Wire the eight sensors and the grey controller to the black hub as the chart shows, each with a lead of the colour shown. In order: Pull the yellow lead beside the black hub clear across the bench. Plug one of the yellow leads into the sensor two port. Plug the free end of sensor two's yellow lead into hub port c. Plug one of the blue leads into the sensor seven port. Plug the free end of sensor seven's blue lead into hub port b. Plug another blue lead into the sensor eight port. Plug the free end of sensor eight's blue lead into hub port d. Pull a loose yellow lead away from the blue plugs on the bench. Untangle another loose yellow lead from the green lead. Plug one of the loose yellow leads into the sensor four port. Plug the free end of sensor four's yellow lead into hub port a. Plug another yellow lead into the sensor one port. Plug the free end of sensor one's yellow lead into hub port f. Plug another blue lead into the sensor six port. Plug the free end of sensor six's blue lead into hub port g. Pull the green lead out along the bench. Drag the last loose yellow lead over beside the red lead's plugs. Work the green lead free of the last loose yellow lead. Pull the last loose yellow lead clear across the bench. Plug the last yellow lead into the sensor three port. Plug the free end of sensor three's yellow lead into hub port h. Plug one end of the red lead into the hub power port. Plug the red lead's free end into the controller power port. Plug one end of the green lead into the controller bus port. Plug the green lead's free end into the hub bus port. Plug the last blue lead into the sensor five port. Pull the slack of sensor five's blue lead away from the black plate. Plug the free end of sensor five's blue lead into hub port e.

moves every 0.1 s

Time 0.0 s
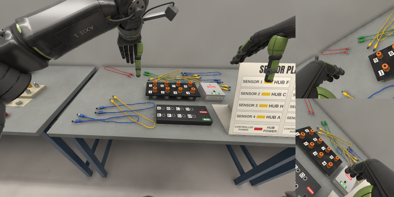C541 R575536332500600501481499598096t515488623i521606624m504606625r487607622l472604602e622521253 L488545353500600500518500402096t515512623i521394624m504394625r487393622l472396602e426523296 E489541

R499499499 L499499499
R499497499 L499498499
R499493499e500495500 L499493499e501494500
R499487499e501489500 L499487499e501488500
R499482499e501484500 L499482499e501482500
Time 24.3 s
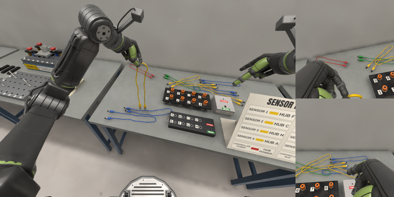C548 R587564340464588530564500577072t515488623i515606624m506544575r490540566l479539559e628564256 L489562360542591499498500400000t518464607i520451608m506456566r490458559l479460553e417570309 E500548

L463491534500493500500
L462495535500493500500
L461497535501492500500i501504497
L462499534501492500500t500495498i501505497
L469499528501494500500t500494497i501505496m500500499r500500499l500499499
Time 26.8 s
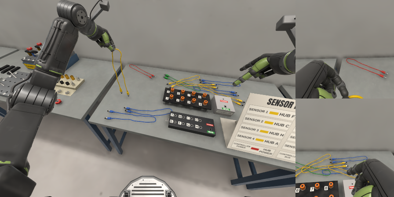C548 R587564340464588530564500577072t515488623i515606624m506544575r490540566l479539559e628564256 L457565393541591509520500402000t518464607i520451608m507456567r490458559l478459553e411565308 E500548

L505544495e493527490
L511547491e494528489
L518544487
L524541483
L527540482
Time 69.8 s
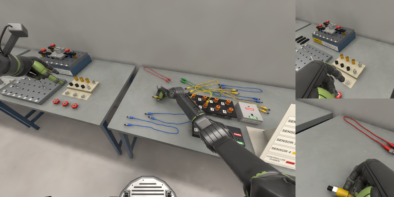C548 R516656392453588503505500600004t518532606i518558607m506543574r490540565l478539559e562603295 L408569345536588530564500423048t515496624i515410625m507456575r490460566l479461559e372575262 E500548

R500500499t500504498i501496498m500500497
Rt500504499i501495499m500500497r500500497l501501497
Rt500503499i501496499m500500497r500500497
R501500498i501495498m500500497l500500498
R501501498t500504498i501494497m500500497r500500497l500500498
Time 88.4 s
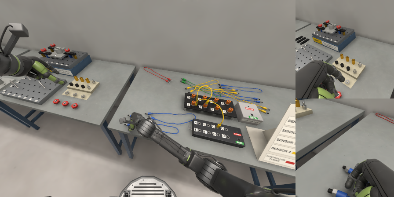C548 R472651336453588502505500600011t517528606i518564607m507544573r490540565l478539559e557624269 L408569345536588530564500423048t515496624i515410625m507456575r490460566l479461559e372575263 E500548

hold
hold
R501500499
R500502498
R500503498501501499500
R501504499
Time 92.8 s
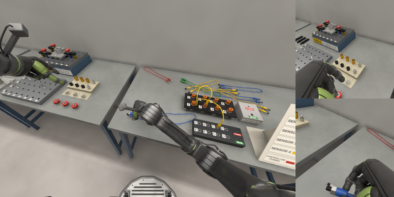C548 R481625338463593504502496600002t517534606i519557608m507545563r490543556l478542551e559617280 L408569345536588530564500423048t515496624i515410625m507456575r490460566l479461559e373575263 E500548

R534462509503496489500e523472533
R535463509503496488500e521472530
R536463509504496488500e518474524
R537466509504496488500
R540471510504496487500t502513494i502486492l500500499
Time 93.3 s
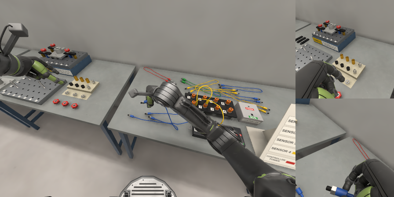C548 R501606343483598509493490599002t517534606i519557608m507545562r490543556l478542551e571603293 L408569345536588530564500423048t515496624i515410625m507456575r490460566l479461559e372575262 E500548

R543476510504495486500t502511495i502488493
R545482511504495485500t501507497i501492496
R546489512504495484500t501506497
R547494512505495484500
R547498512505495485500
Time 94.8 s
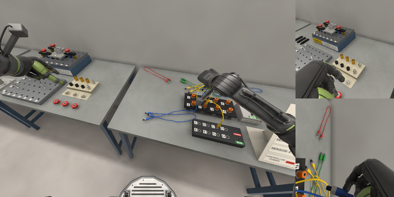C548 R580598365558572539454490588002t517534606i519557608m507545562r490543556l478542550e617580273 L408569345536588530564500423048t515496624i515410625m507456575r490460566l479461559e372575262 E500548

R548506512505495485500i503485490
R548507512505495485500
R548509511506495485500
R546513511505495485500
R538524509504496488500
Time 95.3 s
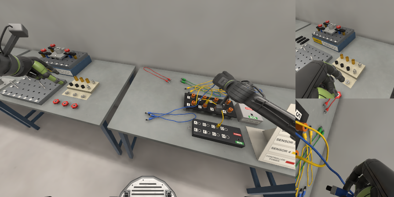C548 R607603372572548550443498582002t517534606i518556608m507545562r490543556l478542550e623576263 L408569345536588530564500423048t515496624i515410625m507456575r490460566l479461559e372575262 E500548

R527533506503497491500
R514533503502498495500
R504525500
R500513499
R499503499
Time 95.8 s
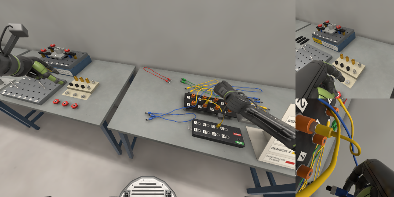C548 R615617374574541554441501581002t517534606i518556608m507545562r490543556l478542550e622581260 L408569345536588530564500423048t515496624i515410625m507456575r490460566l479461559e372575262 E500548

hold
hold
hold
R500499499
hold
R499499499
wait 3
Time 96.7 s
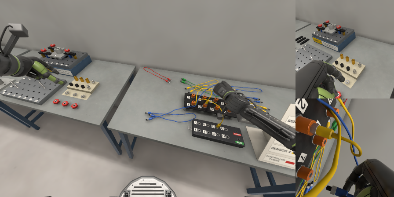C548 R614617374574541554441500581002t517534606i518556608m507545562r490543556l478542550e622581261 L408569345536588530564500423048t515496624i515410625m507456575r490460566l479461559e372575262 E500548

R497510501
R494521504
R495520503e493511506
R498513500
hold
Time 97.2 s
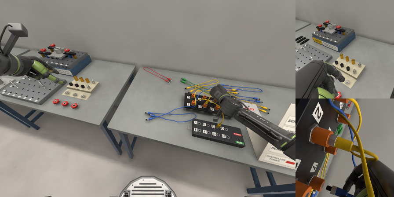C548 R613625375574541554441500581002t517534606i518556608m507545562r490543556l478542550e619585262 L408568345536588530564500423048t515496624i515410625m507456575r490460566l479461559e372575262 E500548

R500501498
hold
hold
hold
hold
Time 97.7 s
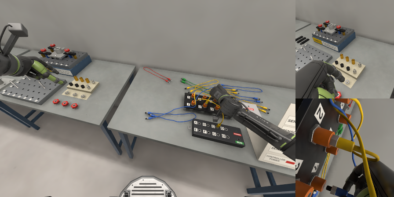C548 R613626375574541554441500581002t517534606i518556608m507545562r490543556l478542550e619586262 L408568345536588530564500423048t515496624i515410625m507456575r490460566l479461559e372575262 E500548

hold
R500500499
R500501499
R500503499
R500503499
R499504499
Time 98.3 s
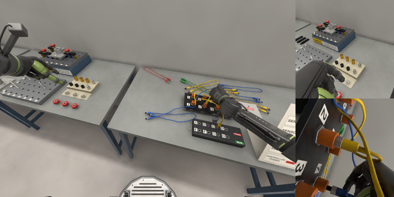C548 R613627376574541554441500581002t517534606i519556608m507545562r490543556l478542550e619586262 L408568345536588530564500423048t515496624i515410625m507456575r490460566l479461559e372575262 E500548

R499504499
R500503499
hold
hold
R501501497t504521487i505480486l501500501
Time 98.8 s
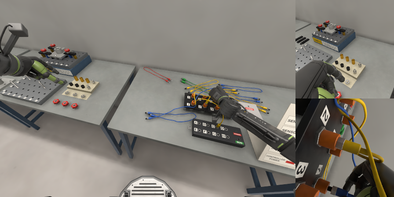C548 R613628376574541554441500581002t516534606i518556608m507545562r490543556l478542550e619587263 L408569345536588530564500423048t515496624i515410625m507456575r490460566l479461559e372575263 E500548

R502501496t504523486i505478485
R502502496i505478484
R501504497
R501507498
R501510498
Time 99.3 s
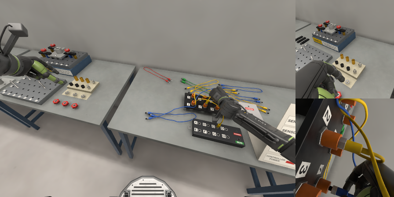C548 R613628375573541554441500581001t516535606i518557608m507545562r490543556l478542551e619587262 L408568345536588530564500423048t515496624i515410625m507456575r490460566l479461559e372575263 E500548

R501511497
R501513497
R502513497
R502513497
hold
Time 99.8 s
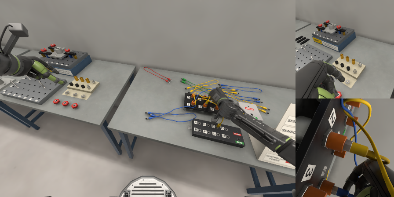C548 R613630376573541554441499581001t515535606i518557608m507545562r490543556l478542551e618589262 L408569345536588530564500423048t515496624i515410625m507456575r490460566l479461559e372575263 E500548

hold
R502506498t505520487i505479485
R502503497t502510495i502490494
Rt500499500i500500501
R502503498t500497500i500502500
Rt500495502i500504500
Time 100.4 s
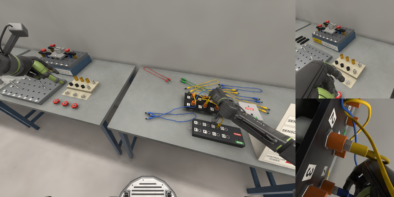C548 R613630375573541554441500581003t515534606i518559609m507545562r490543556l478542551e618588262 L408569345536588530564500423048t515496624i515410625m507456575r490460566l479461559e372575263 E500548

Rt500492502i499508499m500499504r500499502l500499501
Rt501496500i499507499m500498507r500500504l500499503
Rt502499499m500498507r500499504l500499503
Ri500500499m499500506r500497504l501499505
Rm499501505r500498504l500500503
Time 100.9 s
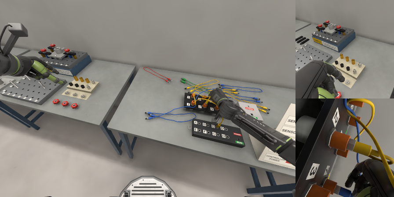C548 R613631375574541554441500581012t517528607i517567608m506543570r490541561l478540555e618588262 L408568345536588530564500423048t515496624i515410625m507456575r490460566l479461559e372575262 E500548

R498493498r500499505l500500503
R496482496i500499500
R495471495
R495463494r500500501l500500501
R495458495
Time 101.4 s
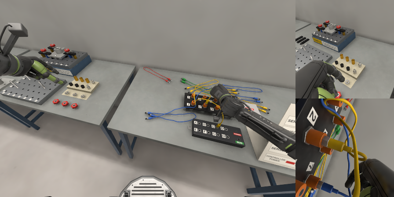C548 R611620373574541554441500581011t517528607i517566607m506543573r490540566l478540558e621583261 L408568345536588530564500423048t515496624i515410625m507456575r490460566l479461559e372575262 E500548

R496457496
R497462496m500500501l501499501
R497471497
R498481498
hold
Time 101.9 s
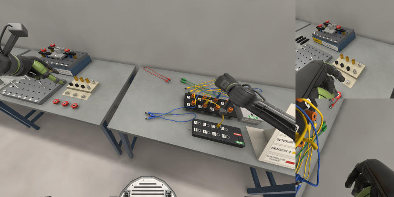C548 R609602372574541554441500581011t517528607i517566607m506543574r490540566l479539559e624576261 L408568345536588530564500423048t515496624i515410625m507456575r490460566l479461559e372575263 E500548

R501497499
hold
hold
R487499498497500504500t499489500i499512500
R472498497495501508500t497483509i497521513e495501513
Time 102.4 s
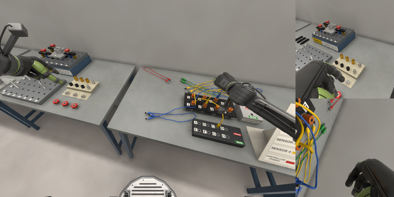C548 R605602372572545553441500581021t517522607i517572609m506543574r490540566l479539559e624576261 L408568345536588530564500423048t515496624i515410625m507456575r490460566l479461559e372575263 E500548

R460498496493501512500t498480516i498519517
R455498495491501514500t502485514
R453498494490501515500t500493507i500504504
R453497495490501515500i500502501
R453498495491501514500t498499501
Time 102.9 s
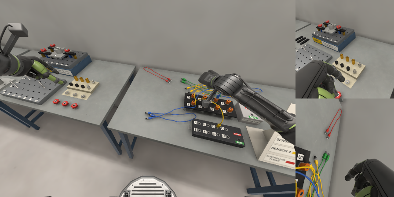C548 R580602369557571541443498582046t516505623i515590625m506543574r490540566l479539559e617579273 L408569345536588530564500423048t515496624i515410625m507456575r490460566l479461559e372575262 E500548

R454498495491501514500
R454498495490501515500
R454498495490501515500
R454499495491502515500
R455499495491502515500
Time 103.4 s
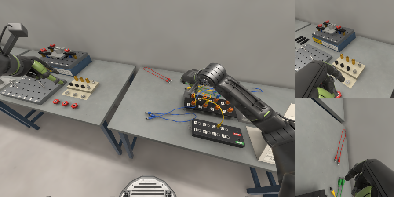C548 R554603366535590526446497584048t515504624i515590625m506543574r490540566l479539559e605584286 L408569345536588530564500423048t515496624i515410625m507456575r490460566l479461559e372575262 E500548

R455499496491501515500
R455499496491501515500
R455499495491501515500
R455499495491501515500e474504515
R455500496491501515500
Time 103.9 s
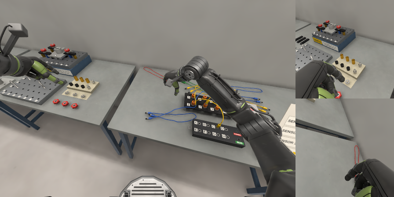C548 R527604364508599508449497586048t515504624i515590625m506543574r490540566l479539559e591588295 L408569345536588530564500423048t515496624i515410625m507456575r490460566l479461559e372575262 E500548

R457500496491501514500
R465500496493501512500
R476499497495501509500
R488499497
hold
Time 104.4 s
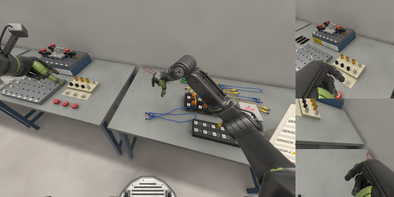C548 R512604362492600498451498587048t515504624i515590625m506543574r490540566l479539559e581590299 L408569345536588530564500423048t515496624i515410625m507456575r490460566l479461559e372575262 E500548

R501499499
hold
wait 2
B499500495
B495501482
B491502464
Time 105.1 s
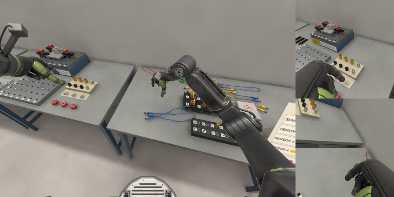C548 R512605362493600498450498587048t515504624i515590625m506543574r490540566l479539559e581590299 L408569345536588530564500423048t515496624i515410625m507456575r490460566l479461559e372575261 E500548

B487504449
B485504441
B484504441
B486504447
B489503460
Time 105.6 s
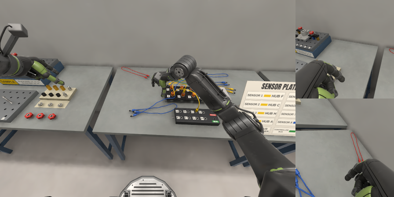C548 R512604363492600499451497587048t515504624i515590625m506543574r490540566l479539559e581591300 L408569345536588530564500423048t515496624i515410625m507456575r490460566l479461559e372575262 E500548

B494501477
hold
hold
hold
hold
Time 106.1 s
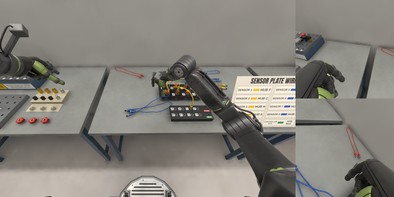C548 R512605363492600498450498587048t515504624i515590625m506543574r490540566l479539559e581590299 L408569345536588530564500423048t515496624i515410625m507456575r490460566l479461559e372575262 E500548

hold
hold
hold
hold
R491507498498500503500
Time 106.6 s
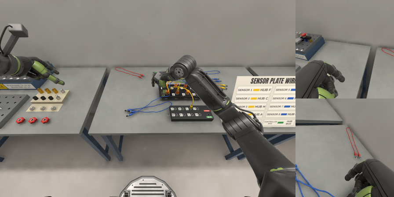C548 R512605363492600498451498587048t515504624i515590625m506543574r490540566l479539559e581591299 L408569345536588530564500423048t515496624i515410625m507456575r490460566l479461559e372575262 E500548

R480515497496500507500
R472521495494501509500
R468524495494501510500
R466526495494501511500
R466527495493501512500
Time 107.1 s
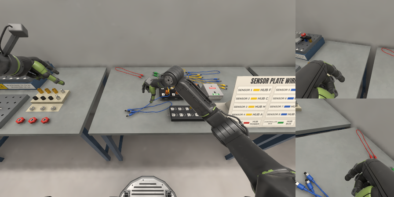C548 R496617361476596488452499588048t515504624i515590625m506543574r490540566l479539559e572598297 L408569345536588530564500423048t515496624i515410625m507456575r490460566l479461559e372575262 E500548

R466526495493501512500
R467527495494501511500
R471531495495501509500
R478534495496500506500
R487531496499500503500
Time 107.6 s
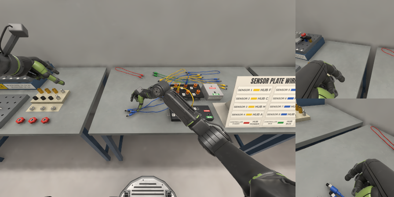C548 R479633358460589478453501588048t515504624i515590625m506543574r490540566l479539559e561606293 L408569345536588530564500423048t515496624i515410625m507456575r490460566l479461559e372575262 E500548

R494523496
R498512497
hold
hold
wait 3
R502498499
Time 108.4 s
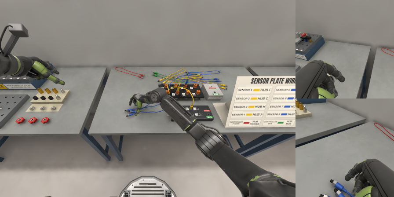C548 R477640357459589478453500588048t515504624i515590625m506543574r490540566l479539559e559609291 L408569345536588530564500423048t515496624i515410625m507456575r490460566l479461559e372575262 E500548

hold
hold
hold
R496503490499501501500
R491509480499502501500
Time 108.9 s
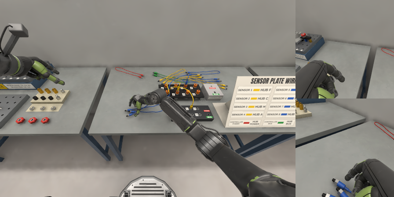C548 R476641354458588478454500589048t515504624i515590625m506543574r490540566l479539559e559610290 L408569345536588530564500423048t515496624i515410625m507456575r490460566l479461559e372575262 E500548

R488517475500502501500
R489522477500502500500
R494518486500502500500
R499510495
R504504495
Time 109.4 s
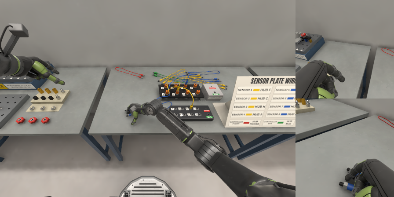C548 R472650347457588479456500590048t515504624i515590625m506543574r490540566l479539559e558615283 L408569345536588530564500423048t515496624i515410625m507456575r490460566l479461559e372575262 E500548

R506501490
R507499488
R506499488
R504499492
hold
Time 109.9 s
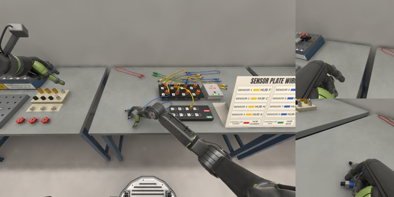C548 R474650342457588479457500590048t515504624i515590625m506543574r490540566l479539559e561618279 L408569345536588530564500423048t515496624i515410625m507456575r490460566l479461559e372575263 E500548

R502499503
R504498507
R507497507
R510498503
R510499495
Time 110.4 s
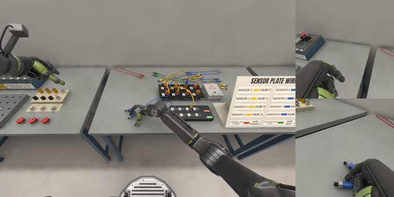C548 R477650345457588479456500590048t515504624i515590625m506543574r490540566l479539559e563617280 L408569345536588530564500423048t515496624i515410625m507456575r490460566l479461559e372575262 E500548

R508499488
R508499486
R507498487
R503497494
R499496501
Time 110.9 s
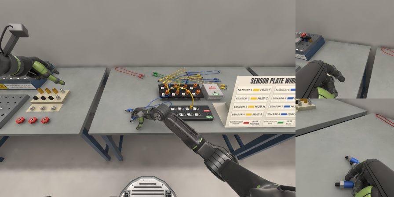C548 R480649340457588479457500590048t515504624i515590625m506543574r490540566l479539559e567618277 L408569345536588530564500423048t515496624i515410625m507456575r490460566l479461559e372575263 E500548

R499496503
hold
R501499499
hold
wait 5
R500500502500496500500t501505496i500492489
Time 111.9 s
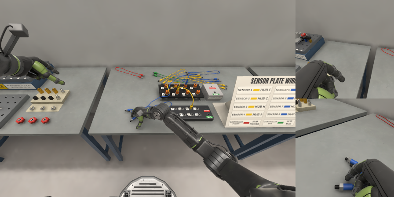C548 R479649341457588479456500590048t515504624i515590625m506543574r490540566l479539559e566618277 L408569345536588530564500423048t515496624i515410625m507456575r490460566l479461559e372575262 E500548

R499500505500492500500t501510488i501488483
R499499506500490500500t501511484i501490485
R500499506500490500500t500509487i501491493
R500499506501491500500t501510493i502490498
R500500506501491500500t501509498i501495500
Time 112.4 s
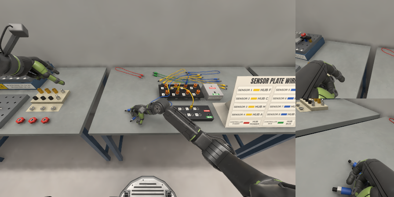C548 R479649344462588472442500581023t516519607i517572608m506543574r490540566l479539559e565614284 L408569345536588530564500423048t515496624i515410625m507456575r490460566l479461559e372575262 E500548

R499500506500490500500t501503499i501495500
R499499506500490501500
R499499506500491501500t500499500i500498500
R500500506500492500500t500503500
R500499503501494500500
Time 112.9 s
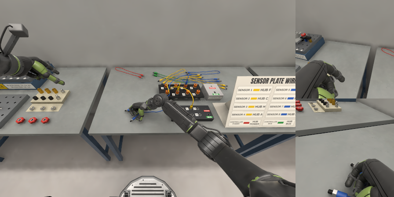C548 R478650347467588466428500570017t517524606i517567608m506543574r490540566l479539559e561609290 L408569345536588530564500423048t515496624i515410625m507456575r490460566l479461559e372575262 E500548

Rt500501499i500498499
R501500499t500503499i501495498m500500498r500500498l500500499
R500501498t500501500i500499500m501500500r500501500l501500500
R500502498t500501501i499502501m500500501r500500501l500500501
R500502498i499503501m500500501r500500501l500500501
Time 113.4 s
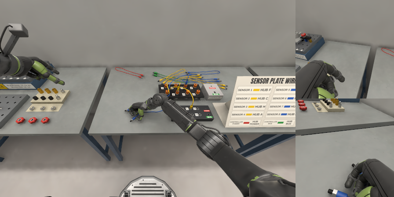C548 R478651347468588466427499568013t517527606i517566607m506543574r490540566l479539559e560609290 L408569345536588530564500423048t515496624i515410625m507456575r490460566l479461559e372575262 E500548

hold
hold
hold
R501500499
R501502499500501499500
R501504499
